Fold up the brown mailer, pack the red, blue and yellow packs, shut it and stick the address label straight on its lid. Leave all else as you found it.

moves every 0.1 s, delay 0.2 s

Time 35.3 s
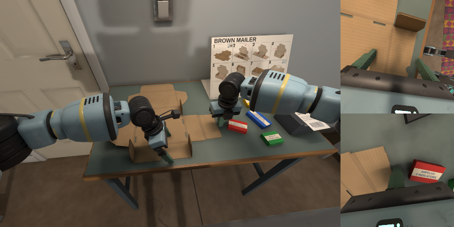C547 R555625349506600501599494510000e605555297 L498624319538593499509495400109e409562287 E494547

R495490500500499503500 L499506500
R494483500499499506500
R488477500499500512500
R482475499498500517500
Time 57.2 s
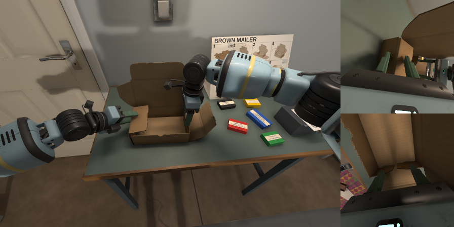C547 R515608346491600500492500600069e585550305 L462608346551559563573432504039e379572261 E494547

L507508502499501522500e520490525
L506511501498501522500
L506516500498501522500
L506520500498501522500
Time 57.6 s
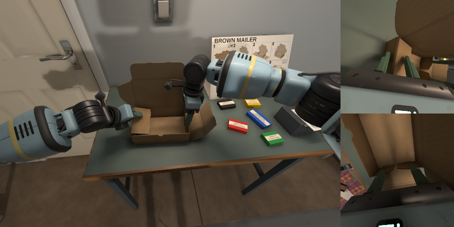C547 R516608346491600500492500600069e585550305 L464610347528573563592461505039e386567271 E494547

L505524500498501521500
L504524500498501519490
L500517500498501512482
L496510500498501503490
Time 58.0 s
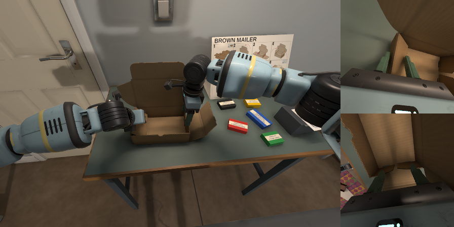C547 R515608346491600500492500600069e585550305 L464617347502579561600493506040e397567279 E494547

L495507499499501499490e494498497
L492504500499500499472
L493502501
hold
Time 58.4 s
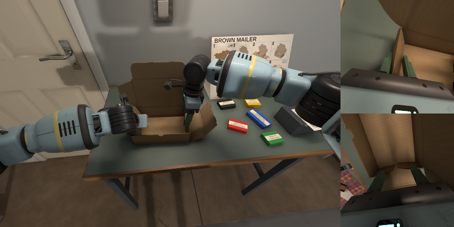C547 R515608346491600500492499600069e585550305 L462620346496580561600500505017e396567279 E494547

hold
hold
hold
hold
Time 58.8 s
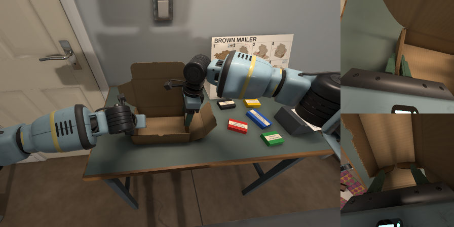C547 R515608346491600500492500600069e585550305 L461620346497580560600500505011e396566278 E494547

hold
hold
L500501501
hold
